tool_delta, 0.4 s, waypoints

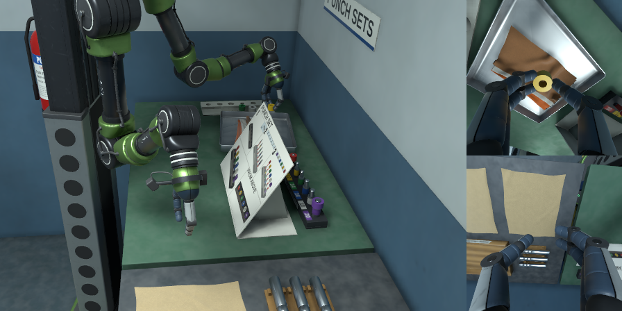R -78 700 842, 0 100 0, -29 0 96, 34, tips 0 -26 146, 12 25 147, -12 25 147. L 197 836 1776, -1 100 0, 60 1 -80, 21, tips 0 19 145, 12 -19 147, -12 -19 146. Base. Camera 1798, 2 52 85, 100 -4 0

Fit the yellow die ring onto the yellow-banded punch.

R500500500500500500501t500500500i500500500m500500500 L454659496499500555486t500489496i500510497m500509497 B500500500
